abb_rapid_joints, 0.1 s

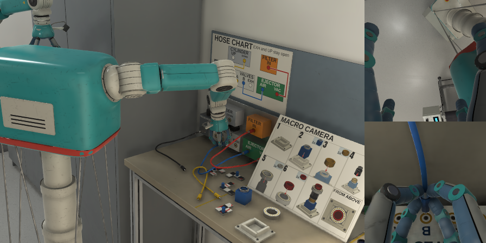R joints 69 71 -98 83 86 -51 19, 494 -479 62, 14 -10 -98, 97 20 12, 12, tips 0 -11 122, 11 0 122, 0 15 123, -14 0 123. L joints 99 62 -46 134 -51 102 11, 239 179 428, 0 0 -100, 0 -100 0, 126, tips 0 73 123, 73 0 123, 0 -73 123, -73 0 123. Torso joints 561. Camera -1181 -843 835, 88 28 -37, 32 -95 3
T_ROB_R: MoveAbsJ [68.7,70.9,-98.0,82.6,86.3,-50.5,18.6], vmax, fine, tool0;
T_ROB_R: g_MoveTo 12.5;
T_ROB_R: Set_thumb [0.0,-11.1,121.9];
T_ROB_R: Set_index [11.2,0.0,122.2];
T_ROB_R: Set_middle [0.0,14.8,123.2];
T_ROB_R: Set_ring [-14.0,0.0,123.3];
T_ROB_L: MoveAbsJ [98.8,62.4,-45.9,133.7,-50.7,101.6,11.3], vmax, fine, tool0;
T_ROB_L: g_MoveTo 126.1;
T_ROB_L: Set_thumb [0.0,72.7,123.1];
T_ROB_L: Set_index [72.8,0.0,123.1];
T_ROB_L: Set_middle [0.0,-72.8,123.1];
T_ROB_L: Set_ring [-72.8,0.0,123.1];
Set_torso [560.9];

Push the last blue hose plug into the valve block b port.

T_ROB_R: MoveAbsJ [68.4,69.7,-97.3,79.6,87.8,-50.8,16.2], vmax, fine, tool0;
T_ROB_R: g_MoveTo 0.0;
T_ROB_R: Set_thumb [0.0,-0.7,116.3];
T_ROB_R: Set_index [-5.1,0.0,112.5];
T_ROB_R: Set_middle [0.0,-5.0,112.2];
T_ROB_R: Set_ring [5.8,0.0,112.4];
